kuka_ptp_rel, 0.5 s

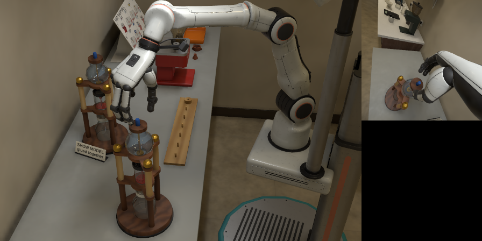R joints -43 14 69 -3 76 -47, 460 499 464, -7 2 -100, 39 92 0, 66, tips 21 23 177, 34 110 178, 9 110 178, -14 57 93, -31 56 84. Torso joints 471. Base. Camera -103 1466 1244, 32 -74 -59, -92 -40 -1

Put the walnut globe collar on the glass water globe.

PTP_REL {A1 -8.93, A2 -10.21, A3 11.26, A4 -3.73, A5 -4.28, A6 10.71}
GRIP(65.6)
